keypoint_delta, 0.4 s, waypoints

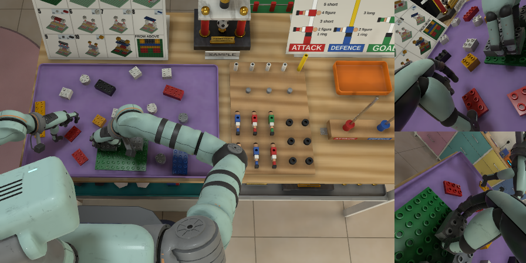R -275 1112 368, -1 100 1, -100 -1 3, 42, tips 13 12 104, 21 67 105, 5 67 105. L -399 1101 411, 14 99 -10, -61 1 -79, 37, tips 13 -6 95, 13 -73 96, 5 -37 62. Base. Camera 1949, 0 94 35, 100 0 0

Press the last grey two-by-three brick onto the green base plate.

R499504505486499500515500499t501519497i499491499m500490498 L500500500497500496503500504t500500500i500500500m500500500 B500500500
